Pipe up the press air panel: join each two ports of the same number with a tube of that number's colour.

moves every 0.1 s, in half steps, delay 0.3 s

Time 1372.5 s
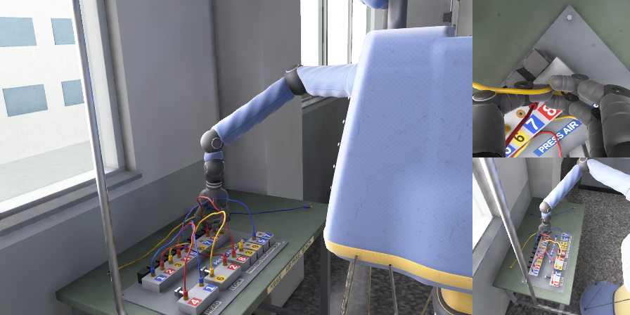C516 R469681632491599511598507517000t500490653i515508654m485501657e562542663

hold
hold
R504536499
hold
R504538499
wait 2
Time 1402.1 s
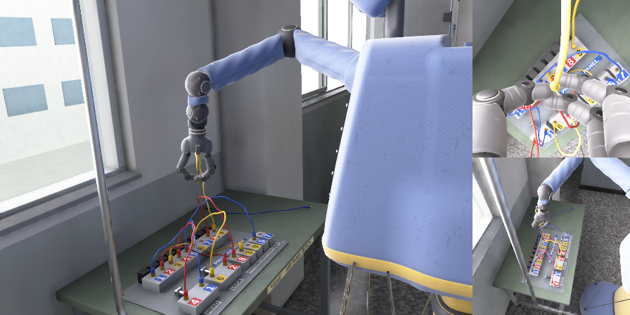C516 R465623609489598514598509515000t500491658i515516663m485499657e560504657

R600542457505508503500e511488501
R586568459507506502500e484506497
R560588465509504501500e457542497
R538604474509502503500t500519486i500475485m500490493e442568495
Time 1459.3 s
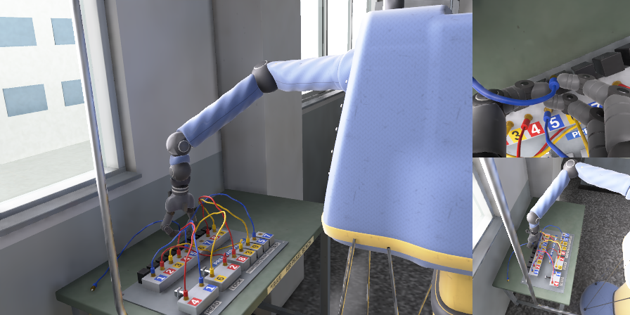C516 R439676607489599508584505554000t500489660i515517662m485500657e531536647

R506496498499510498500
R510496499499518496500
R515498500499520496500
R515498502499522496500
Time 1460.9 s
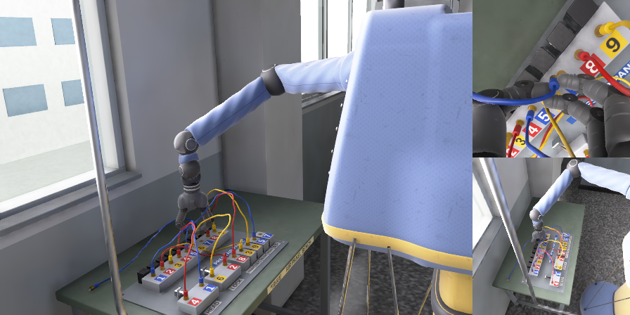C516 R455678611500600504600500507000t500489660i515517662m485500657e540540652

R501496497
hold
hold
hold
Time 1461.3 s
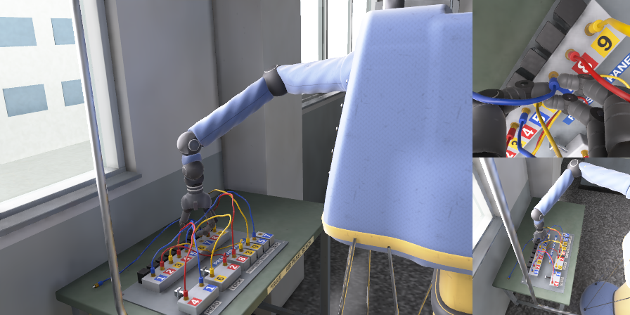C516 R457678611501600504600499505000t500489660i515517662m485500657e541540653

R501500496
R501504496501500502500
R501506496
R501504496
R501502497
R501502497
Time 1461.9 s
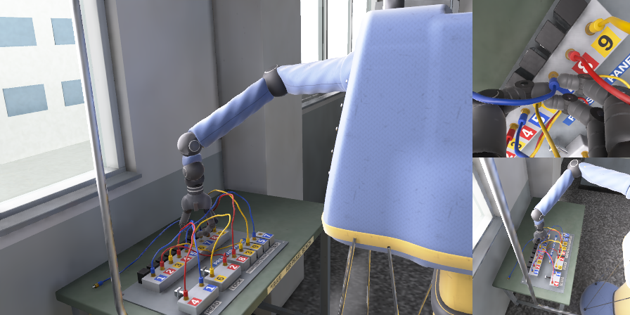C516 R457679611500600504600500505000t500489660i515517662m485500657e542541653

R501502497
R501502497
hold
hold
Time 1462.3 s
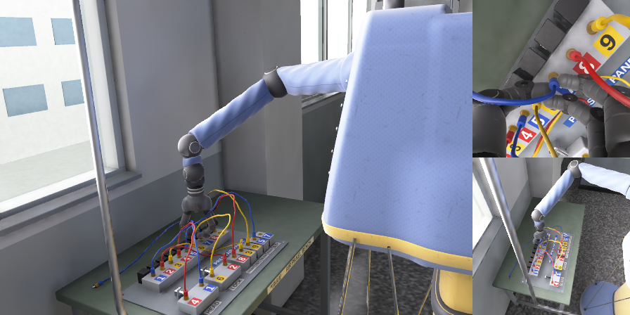C516 R457681611500600504600500505000t500489660i515517662m485500657e541542653

R501500497
Rt500513491i500484492m500496497
R501502497t500514490i500483492m500495497
R501504496t500517488i500481490m500493495
Rt500519486i500479488m500491494
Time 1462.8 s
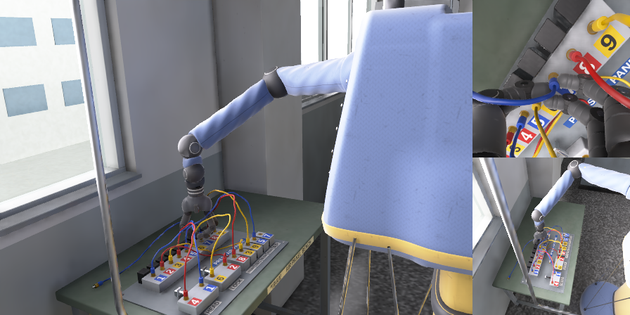C516 R457681611500600504600500505000t500489660i515517662m485500657e541542653

R503504497t500521484i500477487m500490493
R503506497t500523482i500475485m500488491
R501506497t500525480i500473484m500487490
R501508497
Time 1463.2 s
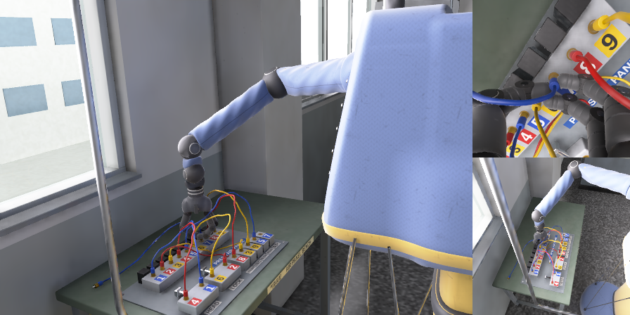C516 R457681611500600504600500505000t500489660i515517662m485499657e541542653

R503508497
hold
hold
R503508497t500526479i500471483m500486489
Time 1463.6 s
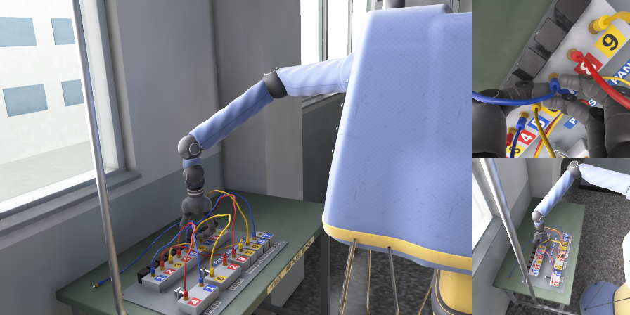C516 R457682611500600504600500505000t500490659i515518662m485498657e541543653

R505510496t500526478
R505510496
R503512497
R505514496
hold
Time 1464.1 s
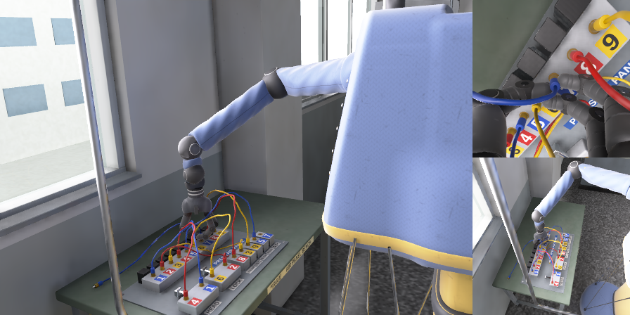C516 R457682611500600504600500505000t500490659i515518662m485498657e541543653

hold
hold
hold
hold
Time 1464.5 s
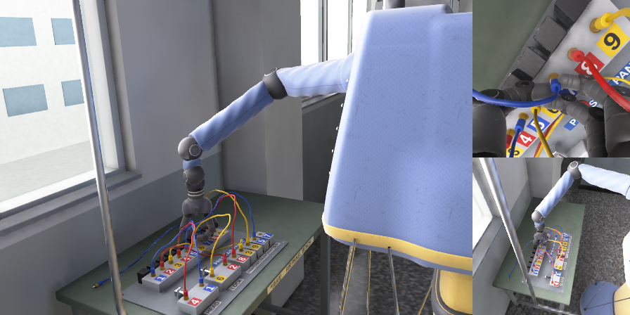C516 R457683610500600504600500505000t500490658i515518663m485498656e541543652

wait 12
R504506499
R502504499
R501502497
R501500497
hold
hold
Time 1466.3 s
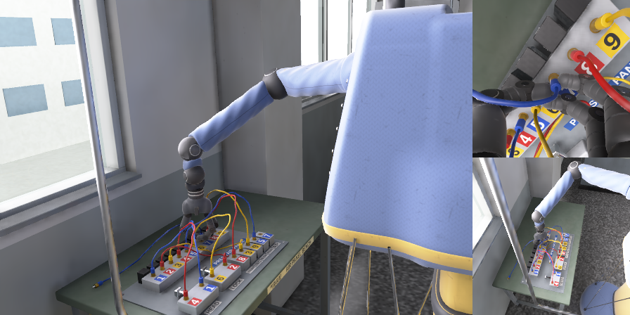C516 R457683610500600504600500505000t500490659i515518663m485498656e541543652

R501500497t500523482i500473484m500490492
R501498497t500511490i500483490m500501497
Rt500496498i500495495m500515502
Rt500490500i500500497m500520503
Rt500490501i500501498m500517504
Rt500492501
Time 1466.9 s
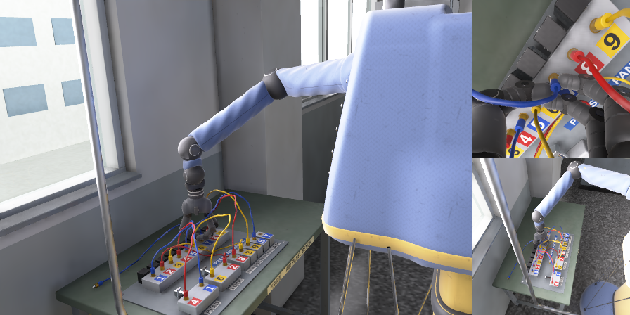C516 R457683611500600504600500505000t500489658i515517662m485501656e541543652

Rt500498500
hold
hold
Rt500501500
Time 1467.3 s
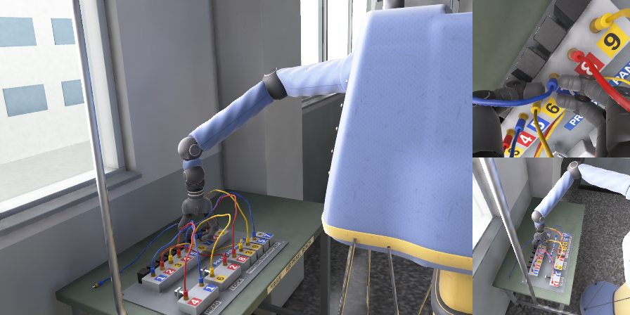C516 R457683610500600504600500505016t500479659i515518660m485518660e541543652

hold
R501496497499500498500
R501490497503500501500
R502480499509500508500
R504474501512500511500
R504474501514500512500
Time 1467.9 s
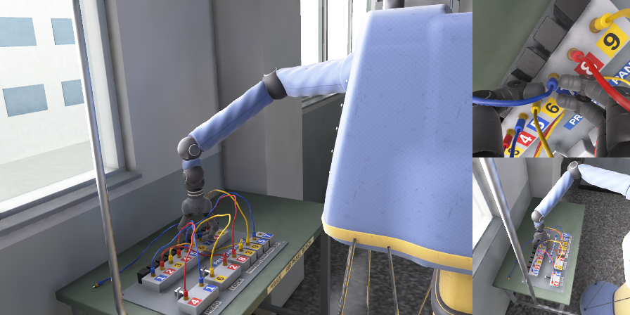C516 R457682611500600504600500505015t500480658i515518660m485518660e541543653

R503480501511500509500
R502490499
hold
hold
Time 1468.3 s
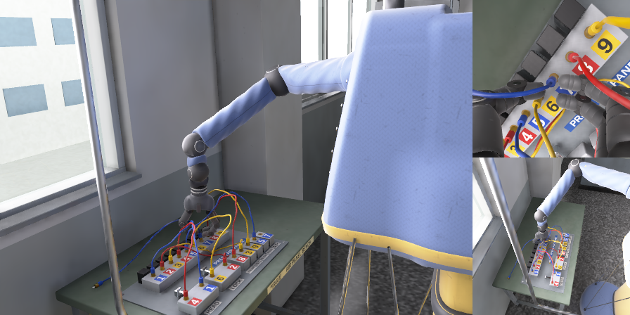C516 R457677611492599513600507505015t500480658i515518660m485518660e543540654

hold
hold
R497494497498500501500t500505500i500496500m500495500
R491494499497500499500
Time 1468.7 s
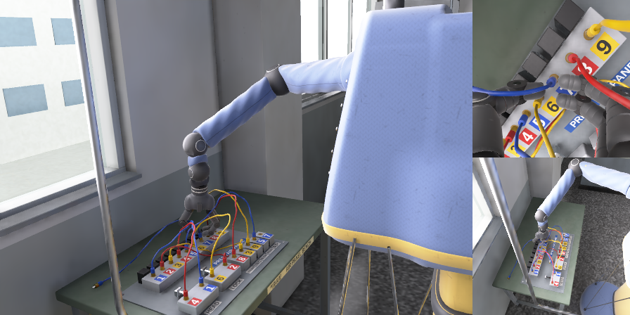C516 R457678612492599513600507505015t500480658i515518660m485518660e543540654

Ri500496500m500495500
Rt500503500i500495500m500495500
Rt500503500m500495500
R503500497t500503500i500495500m500495500
R503504497t500504500i500495500m500495500
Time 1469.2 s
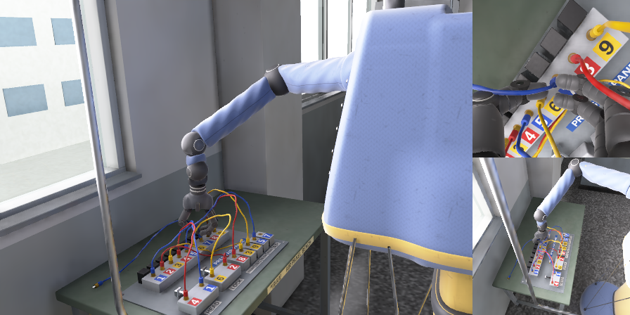C516 R456677612493599512600507505006t500485658i515514660m485513660e543540654

R505508496t500504500i500495500m500495500
R506512498t500504500i500496501m500495500e499506498
R508520498t500500499i500500501m500500499
R508528498t500504498i500498499m500498498
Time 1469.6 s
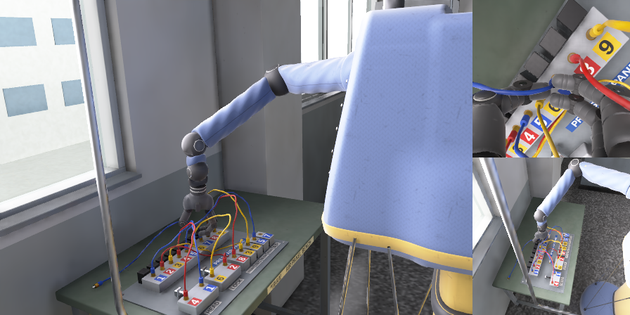C516 R457678612493599512600507505000t500489659i515509659m485507660e543540654

R508532500t500507497i500496499m500496497
R504530501t500509497i500494499m500494497
R503528501
R502530499
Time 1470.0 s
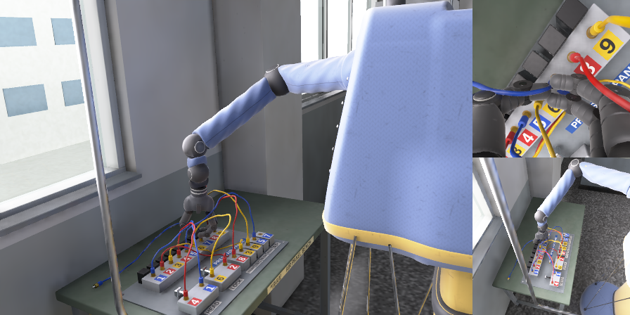C516 R457680611492599512600507505000t500489656i515508657m485504659e543541654

R504530499
hold
hold
R504530499
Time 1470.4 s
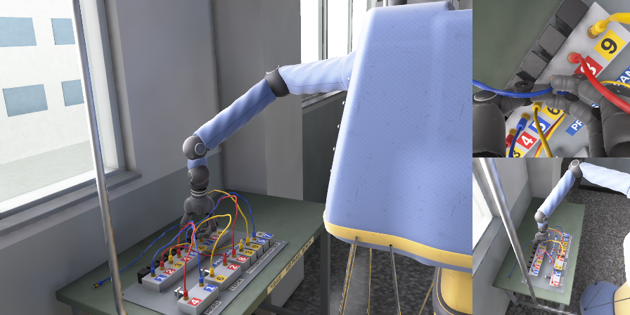C516 R457681611492599513600507505000t500491654i515509655m485502658e542542653

hold
R503532497
hold
R504532499
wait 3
R504512499
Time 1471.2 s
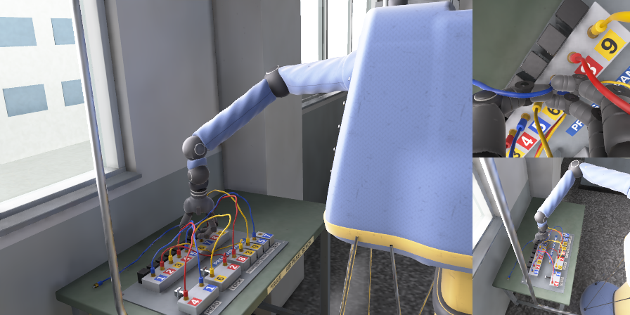C516 R457681611492599513600507505000t500491654i515509655m485502658e542542653

R506494498
R504488499
R504488499t500507497i500493499
R503488497
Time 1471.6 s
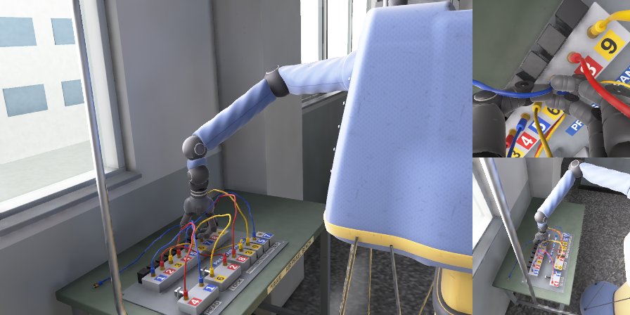C516 R457680611493599513600507505000t500491656i515509657m485502658e543541654

Ri500492497m500496497
Rt500508495
hold
hold
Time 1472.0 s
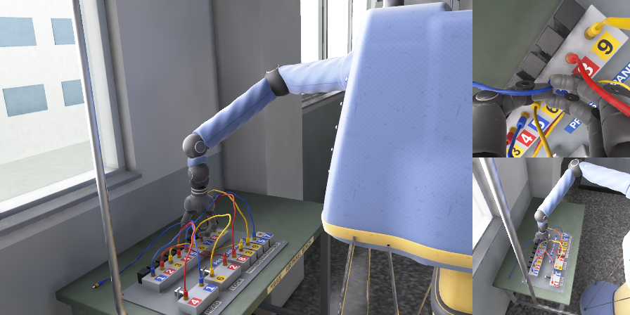C516 R458679612493599512600507505000t500491658i515508659m485502659e544540654

Rt500503497i500497498m500501499
R499492498t500494499i500506500m500511500
R499490498t500488500i500511501m500517501
R501490497500500500500t500487500i500512500m500515501
hold
Rt500497500i500503500
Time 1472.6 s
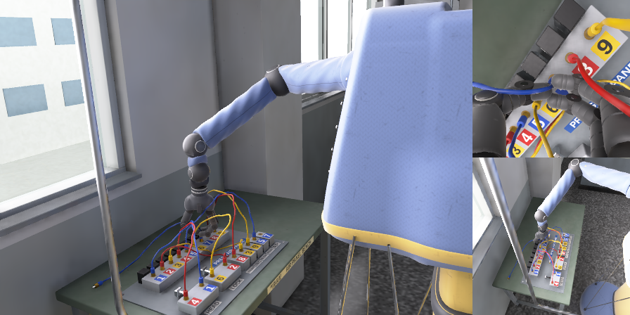C516 R457678612493599512600507505004t500485658i515513660m485511659e544540654

hold
hold
hold
hold
R500484494490500495500
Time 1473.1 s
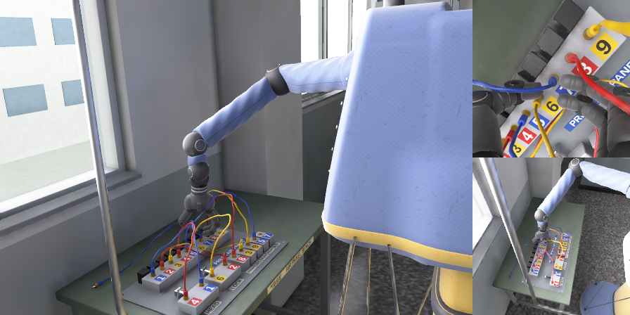C516 R458678612493599512600507505020t500477658i515520660m485520660e544540654

R499468490480500489500
R484456488474500485500
R467450487471500482500
R443454486477504486500e452488473
R422462486485508492500
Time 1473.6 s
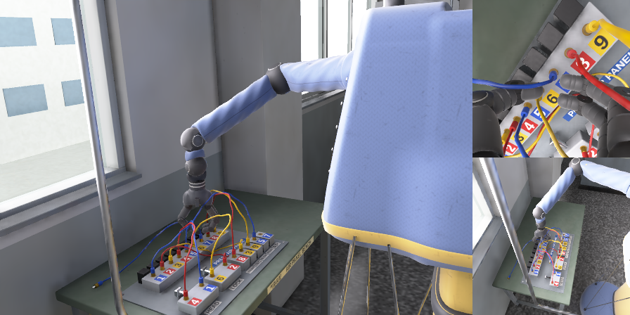C516 R456672610500600500600500505020t500478658i515520660m485520660e544538655

R417470484492510496500
R419476483495512497500
R437482486497510499500
R461488489500506500500
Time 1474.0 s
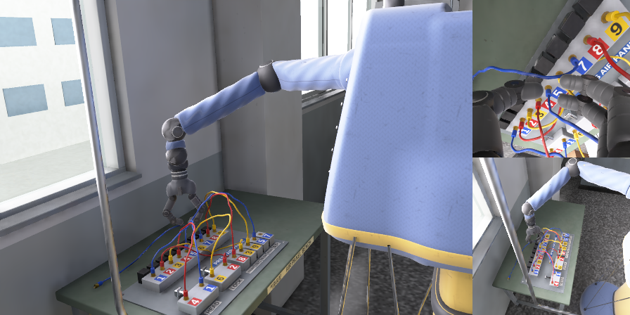C516 R441664607507599486600493500020t500478658i515520660m485520660e532536648

R481492493
hold
R501496497
hold
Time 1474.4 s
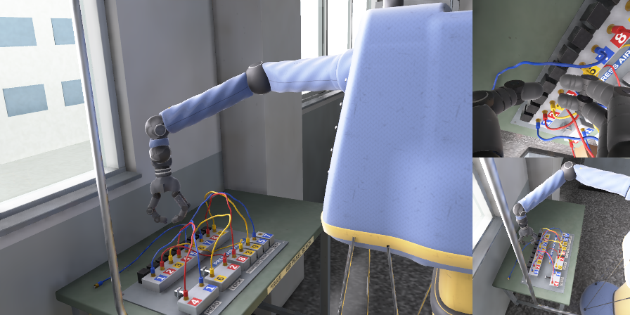C516 R431662605508598484600492495020t500478658i515520660m485520660e525536642

R496496495500502500500
R478494490497508499500
R457490484496516499500
R430486476493526498500
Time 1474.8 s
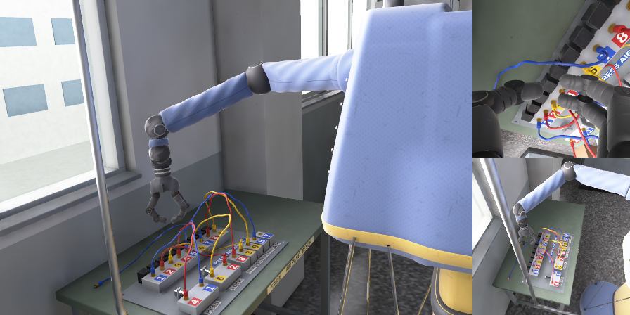C516 R431661605507599484600492495020t500478658i515520660m485520660e524536642

R407484464491536497500
R395490451489544497500
R395500438487546500500
R405512425486546502500
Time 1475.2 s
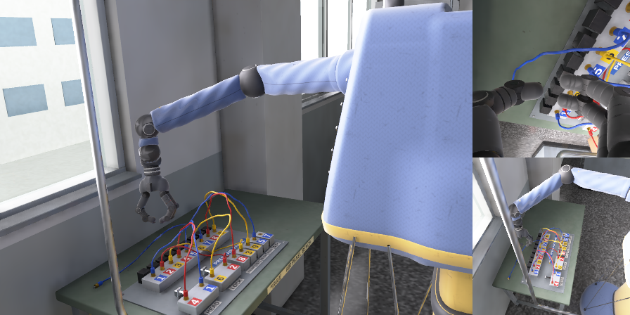C516 R416659599505597477596489476020t500478658i515520660m485520660e515539633

R414524413484548503500
R422530409483546505500
R425534406483546507500
R431544413484544509500
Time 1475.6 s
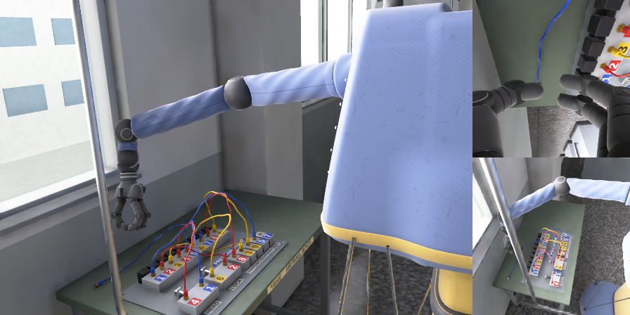C516 R394662583496594466582483445020t500478658i515520660m485520660e503550619

R440556422485538511500
R456570438487530512500
R472574456489520512500
R485562473493512511500
